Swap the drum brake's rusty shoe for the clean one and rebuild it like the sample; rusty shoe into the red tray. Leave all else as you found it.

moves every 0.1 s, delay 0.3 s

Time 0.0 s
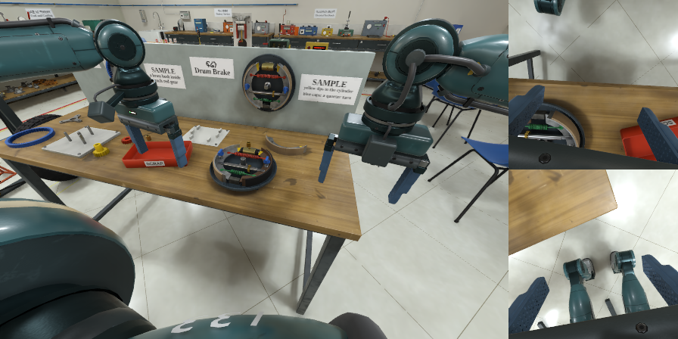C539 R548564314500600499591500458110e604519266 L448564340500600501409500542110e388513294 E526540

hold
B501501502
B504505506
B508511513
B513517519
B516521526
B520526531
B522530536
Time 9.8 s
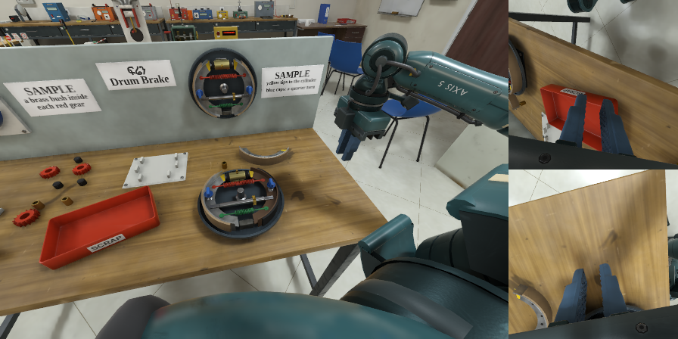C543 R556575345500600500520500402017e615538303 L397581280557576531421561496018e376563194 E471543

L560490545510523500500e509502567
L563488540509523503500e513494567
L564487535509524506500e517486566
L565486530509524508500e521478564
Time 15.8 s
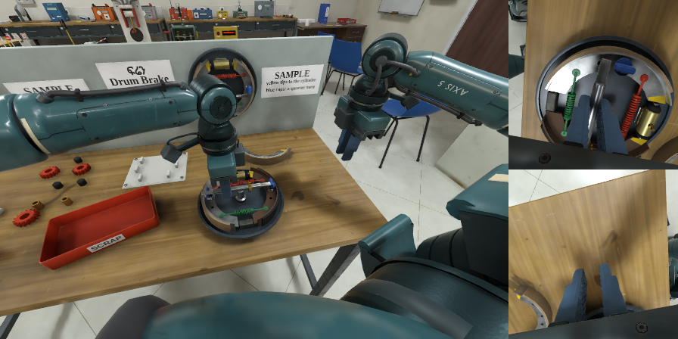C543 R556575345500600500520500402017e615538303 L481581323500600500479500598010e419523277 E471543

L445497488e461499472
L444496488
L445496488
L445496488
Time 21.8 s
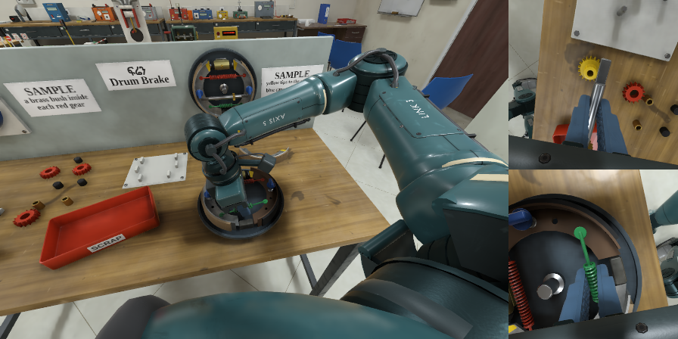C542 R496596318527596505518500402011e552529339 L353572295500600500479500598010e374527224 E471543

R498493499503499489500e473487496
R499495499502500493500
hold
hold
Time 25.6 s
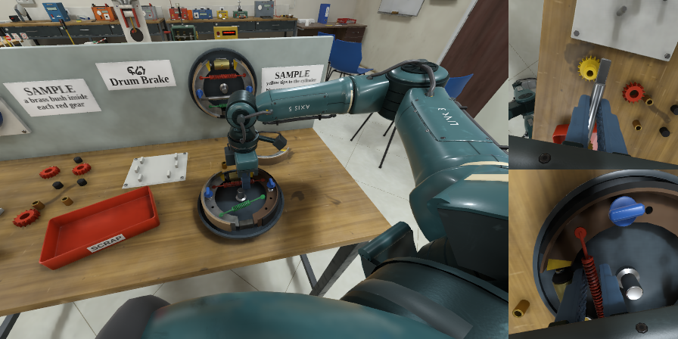C543 R495599342501600500521499402017e569532337 L353572295500600500479500598010e374527223 E471543

hold
hold
R500500500501500499500
R500496500501500495500
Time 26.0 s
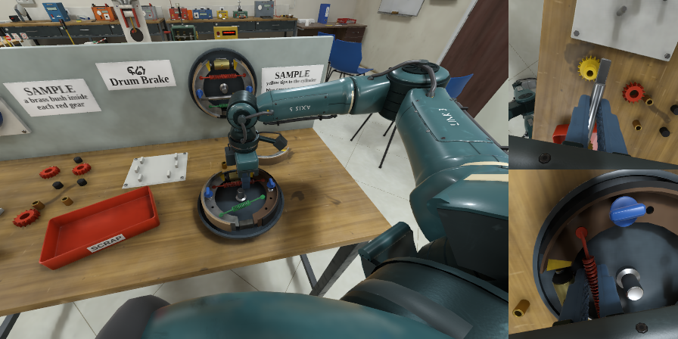C543 R495599342500600500521500402011e569532337 L353572295500600500479500598010e374527223 E471543

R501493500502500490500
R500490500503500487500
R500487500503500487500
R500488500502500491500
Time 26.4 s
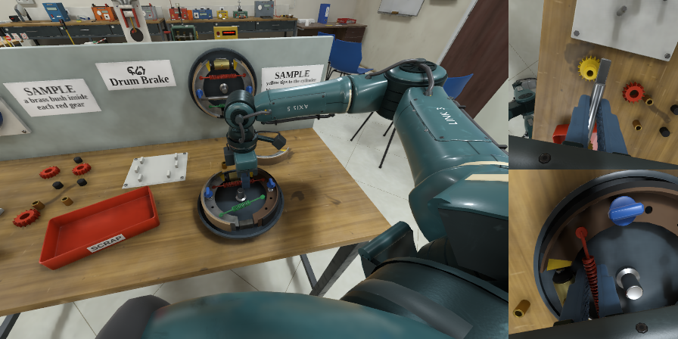C543 R495598341505600500520499402011e566531337 L353572295500600500479500598010e374527223 E471543

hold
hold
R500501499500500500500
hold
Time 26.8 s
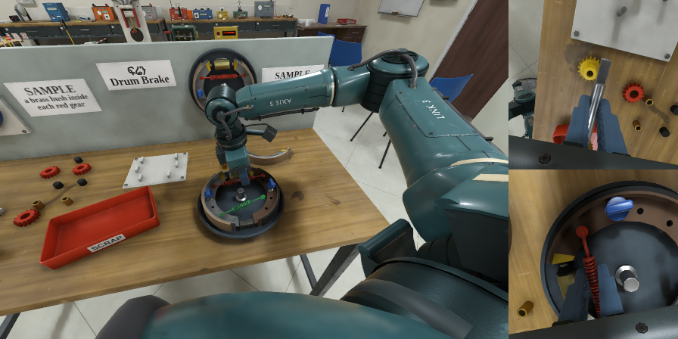C542 R495595342518598504520500402013e560529339 L353572295500600500479500598010e374527224 E471543

hold
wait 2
R499497500500500496500
R499494500501500492500
R498490500503500488500
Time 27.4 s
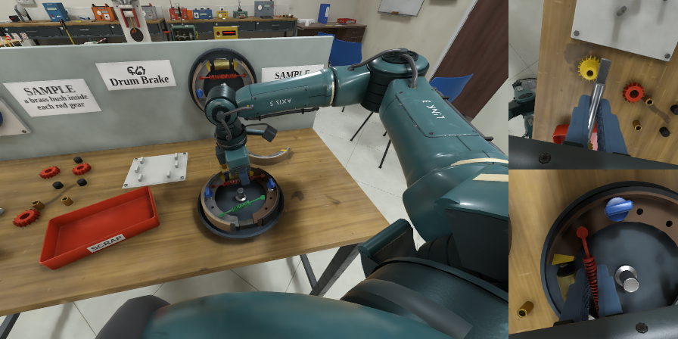C543 R495595342518598504520500402011e559529339 L353572295500600500479500598010e374527223 E471543

R498489499503500487500
R498489499503500487500
R498491499502500490500
R499495500501500494500
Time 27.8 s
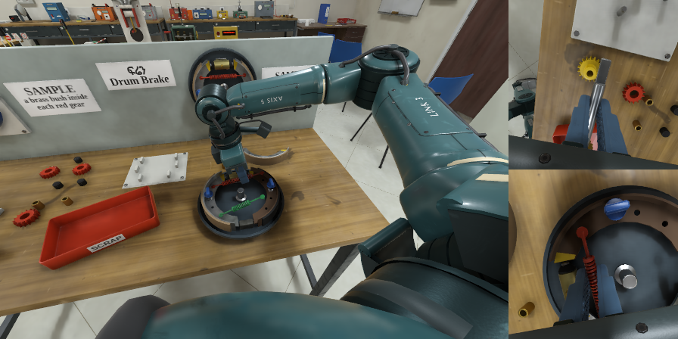C543 R494592342530595506520500402011e551526339 L353572295500600500479500598010e374527223 E471543

hold
R500499500
hold
R500499500500500500510
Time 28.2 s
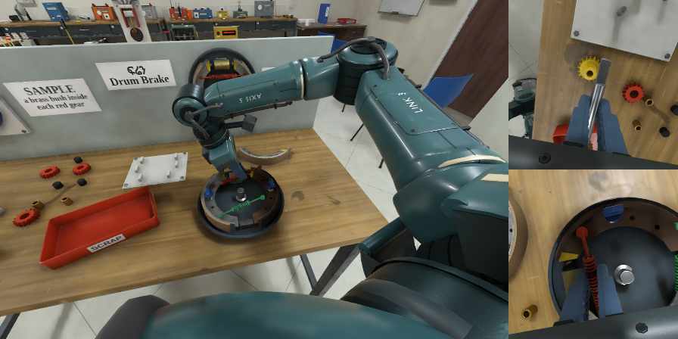C543 R494589342541591508520500402011e545525339 L353572295500600500479500598010e374527223 E471543

R500499500500500500506
R500499500
R497494499e497490498
R495488498e494482496
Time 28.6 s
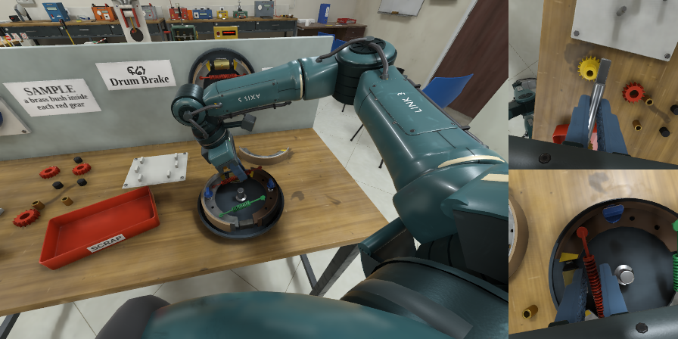C543 R494589342541591508520500402020e545525339 L353572295500600500479500598010e374527223 E471543

R494483497501503501500e494481495
R497484497502507502500
R503489497502512504500
R508495497503516505500
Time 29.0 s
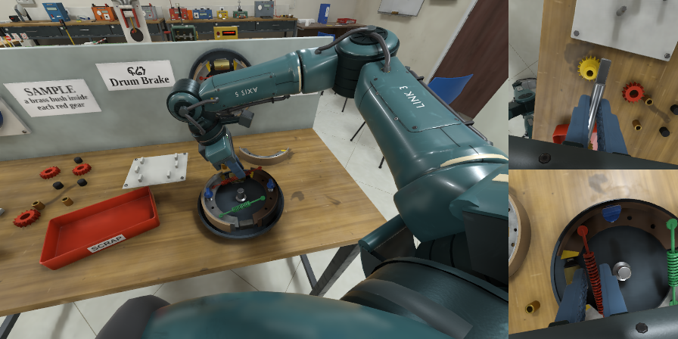C542 R492585341541591508519500402017e543519337 L353572295500600500479500598010e374527224 E471543

R511498497503519505500
R511499497504519505500
R511499497504519505500
R511499497504519505500
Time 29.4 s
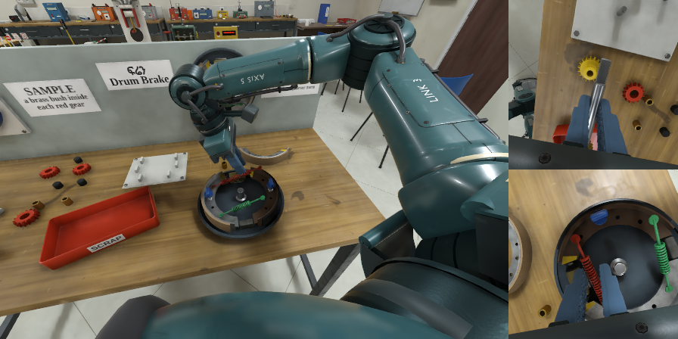C543 R494582340537593504501505400017e547517337 L353572295500600500479500598010e374527223 E471543

R511499497503518505500
R511500497503518506500
R510499498504519506500
R510499498504519505500
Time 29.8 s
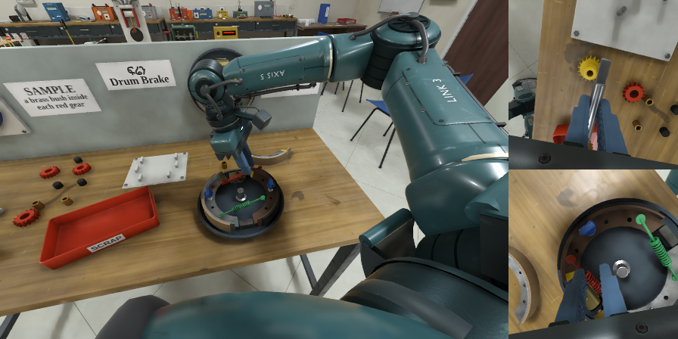C543 R499581338530595500470509405017e557517337 L353572295500600500479500598010e374527223 E471543

R510499497503518505500
R511499497503518505500
R511499498504519505500e521499494
R511499498504519505500e521498493
